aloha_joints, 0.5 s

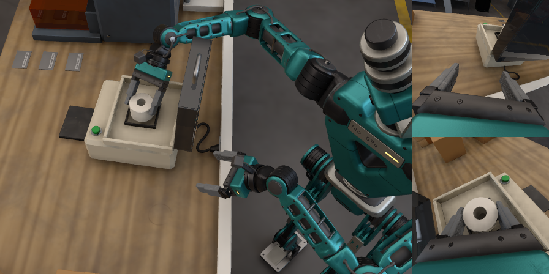R joints 121 113 -109 96 -69 60 -42, 390 -557 149, 72 27 -64, 34 -94 0, 69. L joints 63 -4 -71 98 -140 56 27, 395 -259 166, 31 -82 -49, -93 -37 3, 94. Torso joints 224. Camera 849 174 1303, -38 -38 -84, -73 68 2
[1.104, -0.068, -1.231, 1.712, -2.436, 0.985, 0.477, 1.00, 2.104, 1.972, -1.910, 1.672, -1.203, 1.049, -0.733, 0.73, 0.224]

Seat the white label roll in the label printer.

[1.104, -0.068, -1.231, 1.712, -2.435, 0.985, 0.477, 1.00, 2.095, 1.981, -1.934, 1.680, -1.203, 1.012, -0.746, 0.63, 0.224]
